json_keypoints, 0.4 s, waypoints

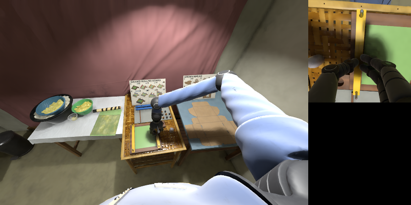R 592 -107 64, 0 0 -100, 1 100 0, 2, tips 0 -14 177, 15 11 178, -15 10 178. Base. Camera 137 -18 935, 69 -11 -72, -16 -99 0
{"arm": {"points": [592.0, -106.8, 184.3, 592.0, -118.2, 64.4, 592.2, -96.4, 64.3], "thumb": [0.0, -13.8, 177.0], "index": [15.2, 10.6, 178.1], "middle": [-15.2, 10.5, 178.3]}, "base": [0.0, 0.0, 0.000]}

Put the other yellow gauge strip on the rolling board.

{"arm": {"points": [592.6, -106.2, 166.5, 592.3, -118.0, 46.6, 592.4, -95.1, 46.5], "thumb": [0.0, -14.8, 176.0], "index": [15.2, 13.6, 177.0], "middle": [-15.2, 13.5, 177.3]}, "base": [0.3, 0.0, 0.000]}
